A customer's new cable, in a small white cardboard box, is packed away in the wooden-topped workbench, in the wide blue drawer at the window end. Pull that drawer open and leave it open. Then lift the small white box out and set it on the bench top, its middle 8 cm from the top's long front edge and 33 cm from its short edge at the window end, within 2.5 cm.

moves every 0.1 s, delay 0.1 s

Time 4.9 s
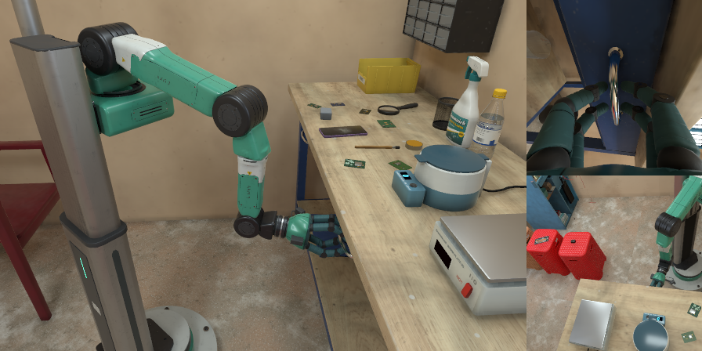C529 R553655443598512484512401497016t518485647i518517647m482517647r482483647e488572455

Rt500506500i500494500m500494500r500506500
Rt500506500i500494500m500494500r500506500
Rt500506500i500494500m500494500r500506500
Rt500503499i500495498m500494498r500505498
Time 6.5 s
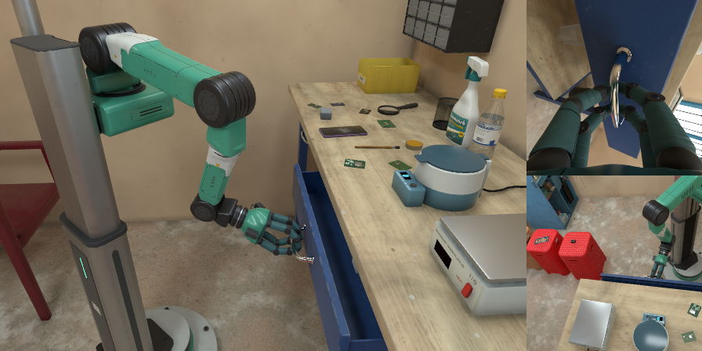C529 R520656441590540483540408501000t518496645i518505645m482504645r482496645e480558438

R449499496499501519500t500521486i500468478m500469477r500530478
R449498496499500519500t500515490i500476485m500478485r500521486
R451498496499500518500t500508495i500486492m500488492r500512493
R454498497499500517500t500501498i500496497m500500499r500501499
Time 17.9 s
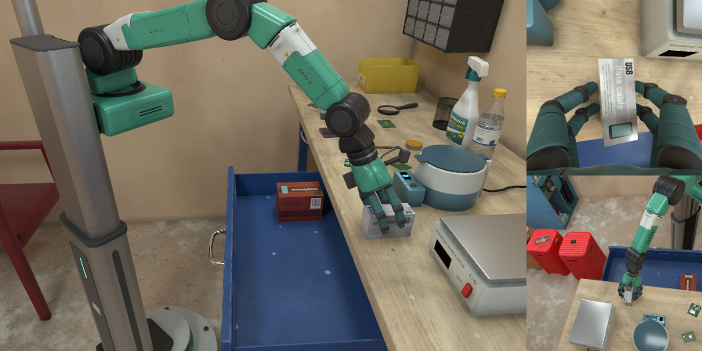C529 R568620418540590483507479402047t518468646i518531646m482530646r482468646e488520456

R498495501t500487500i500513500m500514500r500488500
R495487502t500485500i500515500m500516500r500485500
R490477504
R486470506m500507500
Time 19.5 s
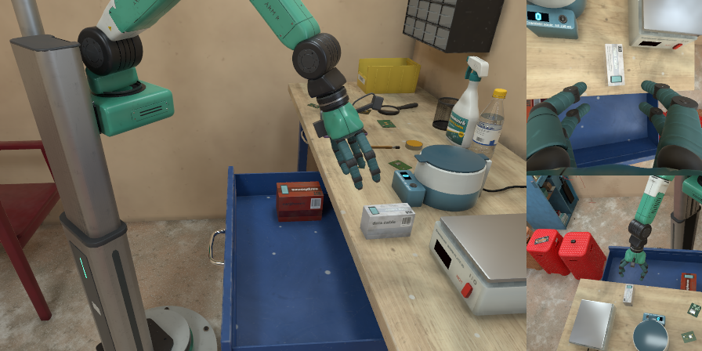C529 R551593423540590483506479402078t518453646i518547646m482547647r482453646e474489461

hold
hold
hold
hold
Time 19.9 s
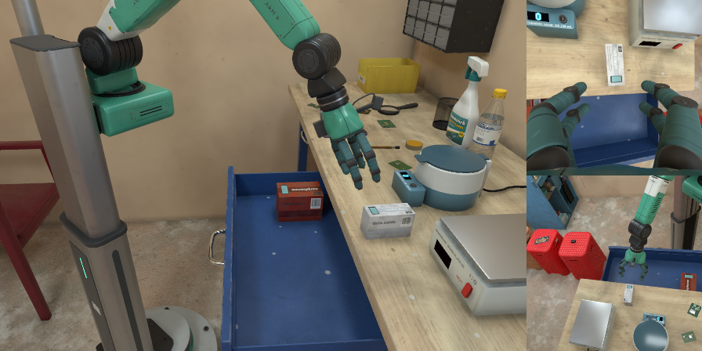C529 R551593423540590483506479402078t518453646i518547646m482547647r482453646e474489461

hold
hold
hold
hold
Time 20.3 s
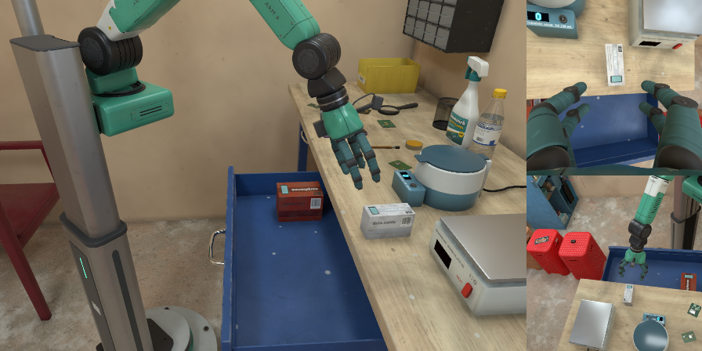C529 R551593423540590483506479402078t518453646i518547646m482547647r482453646e474489461

done
